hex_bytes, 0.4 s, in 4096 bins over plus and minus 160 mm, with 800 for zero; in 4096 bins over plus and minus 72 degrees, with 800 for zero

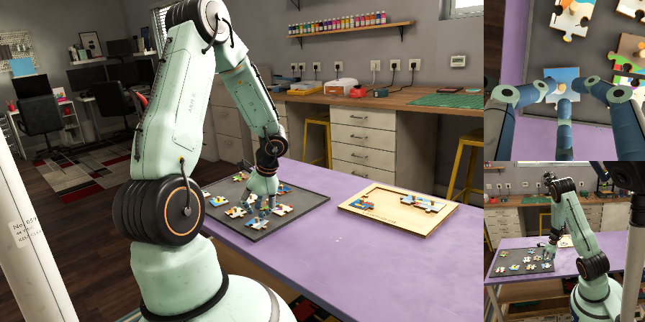R -19 499 939, -27 93 27, 93 18 31, 22, tips 0 -19 146, 16 9 146, -16 9 146. Base. Camera 1379, -4 34 94, 99 13 0

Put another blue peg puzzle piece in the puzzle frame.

7DD7F987E800800800D7A800800800800800800800800800800800800
